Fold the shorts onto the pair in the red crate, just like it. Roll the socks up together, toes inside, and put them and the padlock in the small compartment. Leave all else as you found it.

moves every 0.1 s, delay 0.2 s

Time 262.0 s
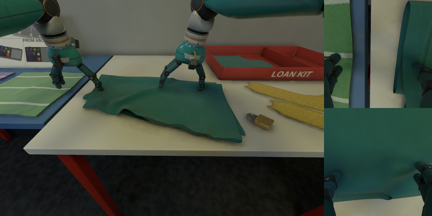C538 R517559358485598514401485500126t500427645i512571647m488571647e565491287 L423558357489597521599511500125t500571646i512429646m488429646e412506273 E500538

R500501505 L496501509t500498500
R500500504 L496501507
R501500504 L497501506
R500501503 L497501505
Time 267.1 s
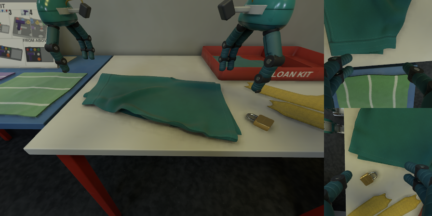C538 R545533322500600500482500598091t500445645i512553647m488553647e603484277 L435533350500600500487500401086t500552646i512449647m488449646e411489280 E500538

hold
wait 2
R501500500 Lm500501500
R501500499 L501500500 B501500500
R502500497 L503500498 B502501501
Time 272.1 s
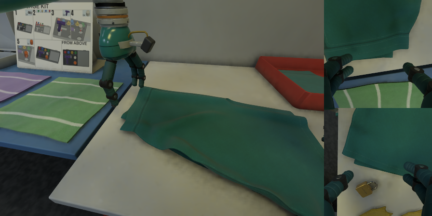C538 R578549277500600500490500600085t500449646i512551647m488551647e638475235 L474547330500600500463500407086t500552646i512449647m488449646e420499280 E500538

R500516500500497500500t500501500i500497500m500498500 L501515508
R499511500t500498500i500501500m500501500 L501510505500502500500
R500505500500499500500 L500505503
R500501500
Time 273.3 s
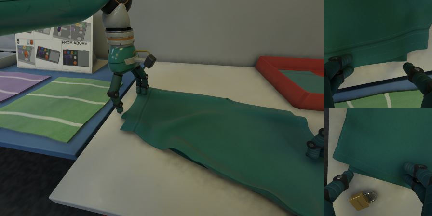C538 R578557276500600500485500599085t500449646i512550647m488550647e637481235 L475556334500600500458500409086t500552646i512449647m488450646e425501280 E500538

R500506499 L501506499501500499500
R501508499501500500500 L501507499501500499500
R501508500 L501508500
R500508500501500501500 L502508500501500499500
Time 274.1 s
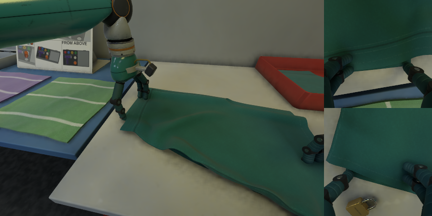C538 R578562276499600502485498599085t500448646i512550647m488550647e637483234 L475561334501600502458503409086t500552646i512449647m488450646e424504279 E500538

Lt500499500
hold
Rt500498500i500502500m500502500 Lt500501500i500498500m500498500
R500503501500501500500t500497500 L500503501500499500500m500497500
R501503502t500495500i500504500m500504500 L500503502t500504500i500496500m500495500
R501503502500502500500 L500503503499498501500t500504500i500496500m500495500
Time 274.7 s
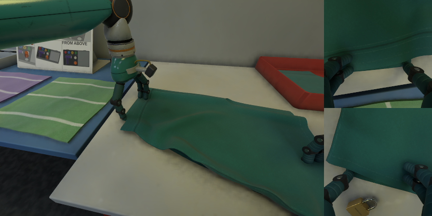C538 R578562276500600503485497599085t500449646i512551646m488551647e637483234 L475561334501600503458503409086t500552645i512449646m488449646e424504279 E500538

R501503502t500494499i500506500m500506500 L501503503t500505500i500495500m500494500
R501503502500502500500t500494499i500506500 L500503503500498500500t500506500i500493500m500494500
R501502502t500493499i500507500m500506499 L500503503500498500500i500492500m500495500
R501502503499502500500t500493500i500507500m500506500 L499503503t500507500i500490500m500494500
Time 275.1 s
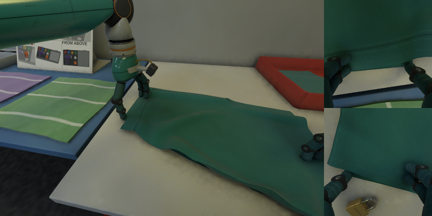C538 R578562277500600503487497599091t500446645i512553647m488554647e637484234 L476561335501600502460503408093t500556646i512448646m488444647e425504279 E500538

Rt500493500i500507500m500506500 L499503503499498501500t500507499i500491499
R501502503t500494500i500507500m500505500 L500503503t500507499i500490499m500495500
R502502503500502500500t500495499i500508499m500505499 L500503503500498501500t500507499i500490499m500495500
L500502503t500504499i500491499m500496499
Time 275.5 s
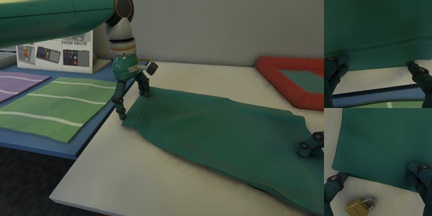C538 R578562278500600503489497599104t500438645i512559647m488560647e637484234 L476561336501600502463502407106t500562645i512440647m488438647e426503279 E500538

R501502502t500496499i500506498m500504499 L499502503t500501500i500492498m500496499
R501502503499501500500t500497500i500504499m500503500 L499502504499498500500t500499501i500494499
R501502503499502500500t500496500i500504499m500504500 Lt500501501i500494499m500497500
R501501502i500503500 L500501503
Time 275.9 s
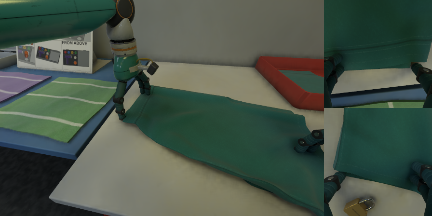C538 R578562279499600503491497600113t500434644i512565646m488564646e637484234 L476561337501600503464503407118t500567645i512432646m488432646e427503279 E500538

R501501502t500496500i500504500m500504500 L500501503499498501500t500503500i500495499m500498500
R501501502500501500500 L501501503i500497500
R501501502500502500500t500500501i500501501m500501501 L501501503i500499501m500500501
Rt500504501i500499501m500499501
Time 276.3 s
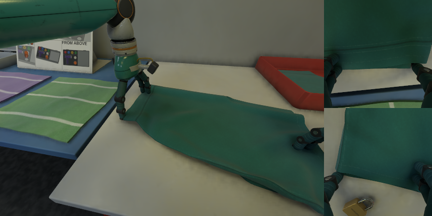C538 R579562279499600502493498600122t500430644i512569646m488568646e637484235 L476561338501600502466502406124t500569645i512427645m488429646e428503280 E500538

Ri500498501m500498501 Li500501501m500502501
Rt500503501 Lt500499501
Rt500510503i500491502m500492502 L499502500t500495502i500505502m500505502
Rt500518503i500485503m500485503 L499501500t500491502i500508502m500508502
R501496500t500523503i500482503m500482503 L499496500t500487503i500512504m500510503
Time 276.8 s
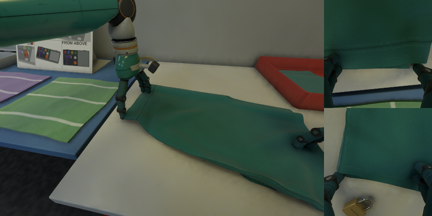C538 R579562280499600503494497600119t500433645i512569646m488568647e637484235 L476561339501600502466502406124t500570645i512427646m488429647e429503280 E500538

R501490500 L499489500i500511503m500508502
R500482500t500506500i500493501m500494501 L498481500t500495501i500507502
R499475500500498500500t500498499i500500499m500500499 L496476501t500499500i500502500m500501500
R496471501499493500500t500492499i500504499m500505499 L494474500500503500500t500512497i500494497m500493497
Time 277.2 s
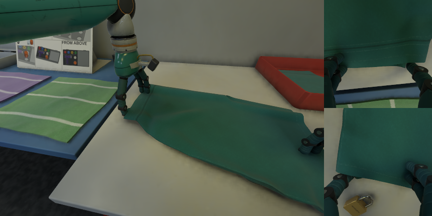C538 R579560280499600502494498600082t500453649i512553649m488553649e637483235 L476559339501600502466502406104t500558648i512436649m488438649e428502280 E500538

R493470502499488499500t500487498i500509498m500509498 L491474499499506500500i500495497m500493497
R487471504499485499500t500483498i500513498m500513498 L487475498499507501500i500496498m500495498
R482471506499485500500t500491498i500506498m500505498 L484475496499507501500t500502499i500499499m500499499
R478472507499485500500t500491499i500507499m500507499 L481476495499507500500
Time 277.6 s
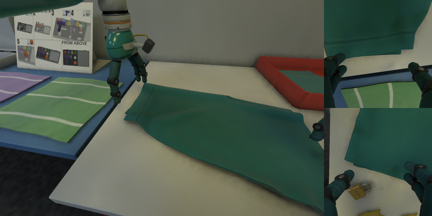C538 R577548280500600502484498599091t500447648i512555648m488555649e637477236 L473547339501600502463502407113t500565647i512435648m488435648e425497282 E500538

R475472508499485500500t500498499i500502499m500502499 L479478494499507500500t500498500i500501500m500501500
R474474508499485500500t500495500i500505500m500505500 L478480493499507500500m500501500e478488497
R474476509499485500500t500498500i500502500m500502500 L477480493499508501500i500499500m500501500e476484497
R475479509499485500500t500497500i500502500m500503500 L477481493500508501500t500496501i500503501m500503501e477482496
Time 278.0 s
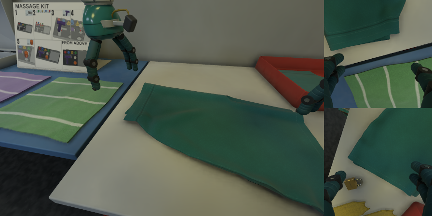C538 R568535283500600501462499593113t500435646i512564647m488564647e633476245 L465537336500600501453501412115t500567646i512434647m488434647e417493281 E500538

R476481509499485500500i500501500 L479483493499507500500t500499500i500502500m500502500e478480495
R478482509498485500500 L480482493499508500500t500496501i500504501m500504501e479480494
R479484508497485501500 L480484492499508500500t500500499i500501499m500501499e480483493
R479484509498484502500e483489520 L479484492500509500500t500497500i500502500m500503500e480485492
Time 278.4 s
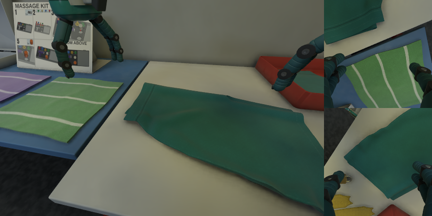C538 R557525287500600500442500581119t500432646i512567647m488568647e625477258 L456528333500600501443500418111t500564646i512436647m488436647e407485279 E500538

R479485509498484502500e484483519 L479484492500509500500t500501499i500500499m500499499e481485491
R478485510497484502500e482487519 L478485490499509500500m500499500e481486490
R478486510497484502500e480490519 L478485490499509500500m500499500
R478487511498484502500e480491518 L478486490500509500500
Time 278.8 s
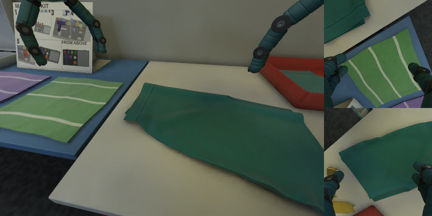C538 R548518290498600496424501565120t500431646i512568647m488568647e618473267 L447520329500600501432500426106t500562646i512438647m488439647e398478275 E500538

R479488511498484502500e480489516 L478487490500508500500t500499500i500501500e481483486
R479489511498484501500e479485515 L478487489500508500500m500501500e481481485
R478490511498485501500e479484514 L478487489500509500500m500501500
R479493511497486502500e479491513 L479491489499509500500t500496501i500503501m500503501
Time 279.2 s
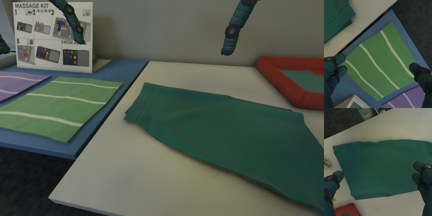C538 R538512295497600491410501544120t500431646i512568647m488568647e609469275 L437514324500600500423500436108t500563646i512438646m488438647e390472270 E500538

R482494510498487502500 L481491490499507500500t500499500i500501500m500501500
R487496508499490501500 L485493492500505500500
R491498505499493501500e490494506 L489496494500504500500
R495499503
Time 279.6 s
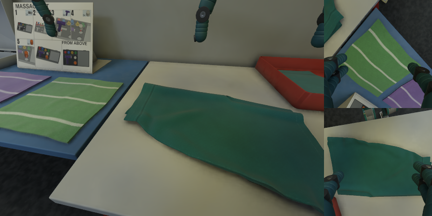C538 R529509299497599487403500523120t500431646i512568647m488568647e599464281 L428509319500600500416500446104t500561646i512440647m488440647e383467263 E500538

R498500501500499500500
R500500500
L500500500
E498502
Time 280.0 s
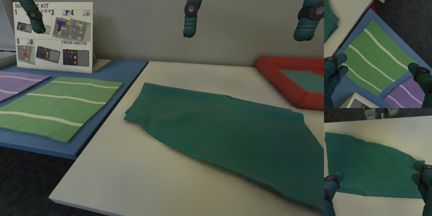C538 R526508301498599486401500517120t500431646i512568647m488568647e596462282 L425508318500600500414500449105t500562646i512439647m488439647e381467261 E500538

E483513
E459531
E440545
E440545
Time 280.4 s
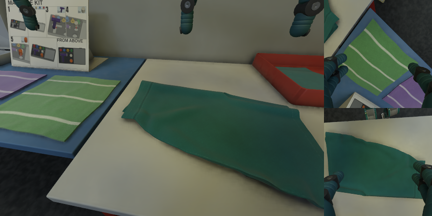C540 R524507302498599486401500513120t500431646i512568647m488568647e594462286 L422507315500600500416500446105t500562646i512439647m488439647e380466257 E498540

E459531
hold
hold
hold
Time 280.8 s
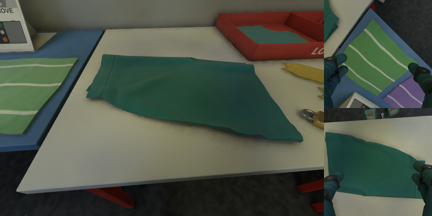C550 R507504306502599486400500491120t500431646i512568647m488568647e580459307 L405504297500600500430500429105t500562646i512439647m488439647e377463231 E485549

hold
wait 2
R495501503501500500500t500501500
R489502506t500506501i500496501m500496501
R483504509501501500500t500503500i500497500m500497500
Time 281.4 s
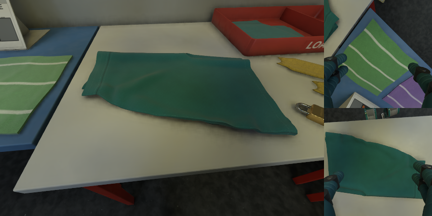C550 R506504307502599486401500489120t500431646i512568647m488568647e578458308 L404504296500600500431500428105t500562646i512439647m488439647e377462229 E484550

R479505512502501501500t500506501i500495501m500496501
R476507513503501501500t500517502i500487502m500487502
R474508514503501500500t500502499i500496499m500497499
R474510514503501500500i500499499m500499499
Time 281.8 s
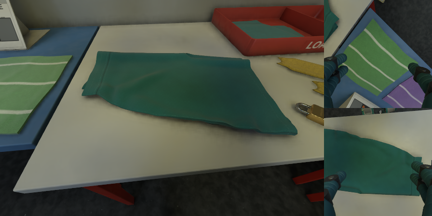C550 R499505310501599488400500490112t500436646i512564647m488565647e572459309 L404504296500600500431500428105t500562646i512439647m488439647e377462229 E484550

R475511514503502501500t500495498i500500498m500500498
R477512513503502501500t500501499m500497499
R478512513503501501500t500504500i500497500m500497500
R478514513503501501500t500517501i500487501m500488501
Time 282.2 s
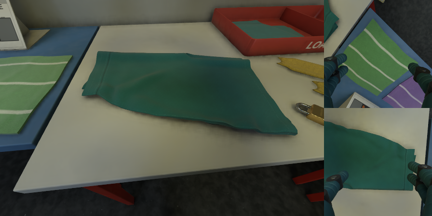C550 R488510317501600492400500492103t500439646i512559647m488559647e561461310 L404504296500600500431500428105t500562646i512439647m488439647e377462229 E484550

R479515512503501501500t500504500i500495500m500495500
R481515511503501501500
R482516511503502501500t500497499i500499499m500499499
R483517511503502500500
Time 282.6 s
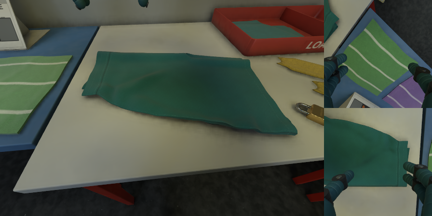C550 R478516322500600495400500494083t500450646i512550647m488550647e551463309 L404504296500600500431500428105t500562646i512439647m488439647e377462229 E484550

R483517510503501500500t500502500i500496500m500496500
R485517510503501501500t500505500
R486518509503501501500t500507500i500494500m500495500
R487519509503501501500t500503500i500497500
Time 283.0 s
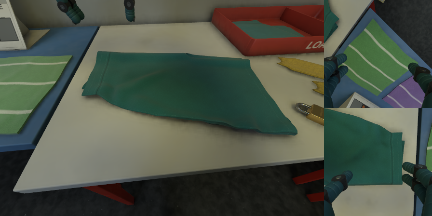C550 R470523327500600499400500496085t500447645i512549646m488549646e543466307 L404504296500600500431500428105t500562646i512439647m488439647e377462229 E484550

R488518509502501501500t500503500i500497500m500496500
R490520509t500502500
R490522508501501500500t500503500i500498500m500498500
R491524508t500503500
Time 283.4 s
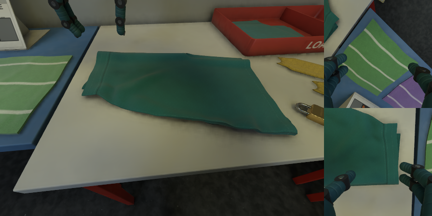C550 R465531331498600503400498498075t500452645i512544646m488545646e536470304 L404504296500600500431500428105t500562646i512439647m488439647e377462229 E484550

R491525507t500506500i500494500m500494500
R493524506t500503500i500498500m500498500
R495522505t500505500i500496500m500496500
R496518504t500499500i500501500m500501500
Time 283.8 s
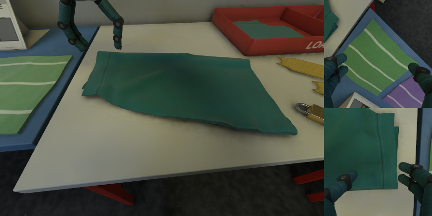C550 R460541334499600503400499499068t500457645i512542646m488542646e529475300 L404504296500600500431500428105t500562646i512439647m488439647e377462229 E484550

R497513503t500499500
R499507501
R500502500
hold
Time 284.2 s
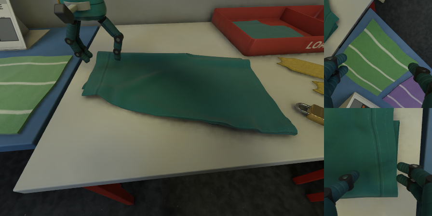C550 R459549336499600503400499499065t500458645i512540646m488540646e523479297 L404504296500600500431500428105t500562646i512439647m488439647e377462229 E484550

hold
R501502500
R503504500
R505506500
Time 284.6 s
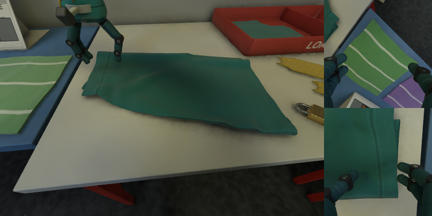C550 R459550336498600503400498499066t500458645i512541646m488541646e523479297 L404504296500600500431500428105t500562646i512439647m488439647e377462229 E484550

R506507500e506501503
R505510501e504502501
R502511501e501504499
R501512499e499506498
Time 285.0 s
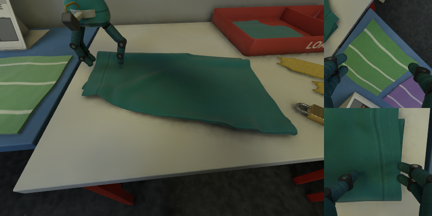C550 R461552336499600504400499499066t500458645i512541646m488541646e525480298 L404504296500600500431500428105t500562646i512439647m488439647e377463229 E484550

R501509500e499505497
R500507501
R500506500
hold
